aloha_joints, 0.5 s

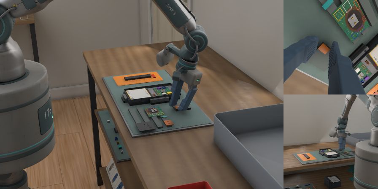R joints -12 59 84 10 52 -43, 574 153 37, -28 8 -96, -71 66 26, 27. Torso joints 232. Base. Camera 574 -1356 706, -7 92 -39, 100 6 -4
[-0.215, 1.030, 1.470, 0.172, 0.908, -0.745, 0.30, 0.232, 0.000, 0.000, 0.000]

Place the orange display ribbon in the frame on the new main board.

[-0.234, 1.033, 1.462, 0.114, 0.929, -0.767, 0.30, 0.232, 0.000, 0.000, 0.000]
